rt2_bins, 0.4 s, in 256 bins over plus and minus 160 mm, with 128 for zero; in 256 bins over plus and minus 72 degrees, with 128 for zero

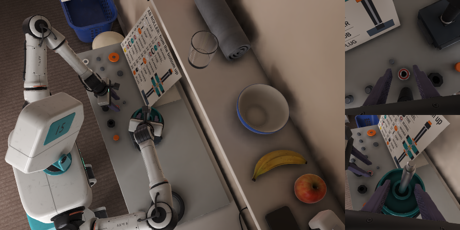R 460 125 236, 31 53 -79, 87 -50 0, 61. L 376 307 68, 35 -11 -93, -31 -95 0, 53. Base. Camera 186 -373 1586, 26 32 -91, 92 -38 13

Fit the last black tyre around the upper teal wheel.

0 124 121 136 128 128 128 134 128 128 128 128 128 128 150 128 128 128
